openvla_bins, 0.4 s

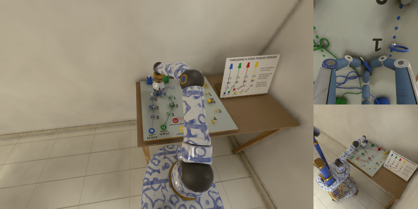R 12 -78 924, -1 62 78, -93 -30 23, 25, tips 0 -21 134, 18 11 133, -17 10 133. Base. Head -6 51. Camera 1456, 0 -62 -78

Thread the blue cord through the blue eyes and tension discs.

128 123 121 128 128 128 43 128 129 128 127 128 127 128 128 128 128 128 128 128 128
